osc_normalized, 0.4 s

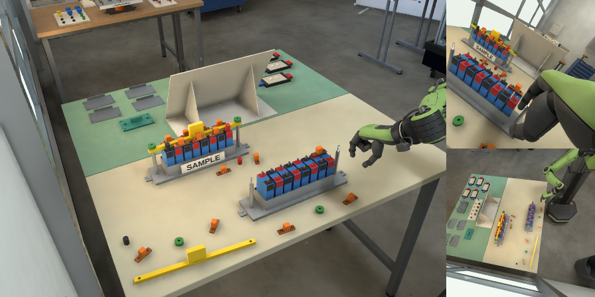R 382 -480 168, 10 -20 -97, 2 -98 21, 17, tips 15 25 124, 15 69 126, 6 43 74, -10 40 66. Base. Camera 1183 23 879, -45 -66 -60, -81 59 -4

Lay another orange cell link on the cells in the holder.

[-0.001, -0.007, -0.454, 0.190, 0.121, -0.111, 0.66, 0.000, 0.000, 0.000, 0.000, 0.000, 0.000, 0.000, 0.000, 0.000, 0.000, 0.000, 0.000, 0.000, 0.000, -0.001]
